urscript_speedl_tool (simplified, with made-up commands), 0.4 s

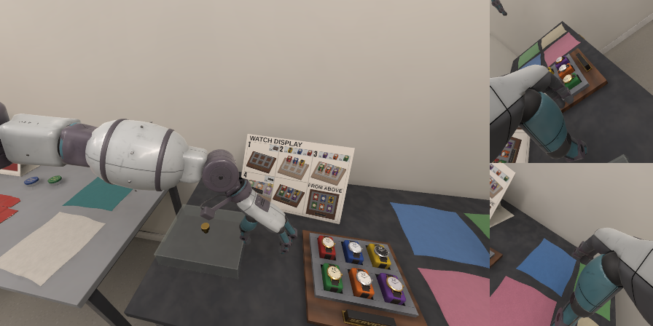R 700 307 230, 0 100 0, 17 0 98, 119, tips 21 -13 152, 30 130 154, 6 130 155. L 55 496 323, 2 100 2, -98 1 22, 78, tips 22 -9 153, 30 -107 155, 6 -108 154. Base. Head 10 35. Camera 1485, 0 57 82, 100 0 0

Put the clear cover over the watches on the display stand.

right: speedl(in_tool([0.000, 0.000, 0.000, 0.00, 0.00, 0.00]), a=5)
right: rq_move(0)
right: set_thumb([0.000, 0.000, 0.000])
right: set_index([0.000, 0.000, 0.000])
right: set_middle([0.000, 0.000, 0.000])
left: speedl(in_tool([-0.065, 0.211, -0.012, 0.01, 0.02, -0.07]), a=5)
left: rq_move(115)
left: set_thumb([0.000, -0.017, 0.000])
left: set_index([0.000, 0.020, 0.000])
left: set_middle([0.000, 0.018, 0.000])
set_base([0.000, 0.000, 0.000])
set_head([0.00, 0.00])
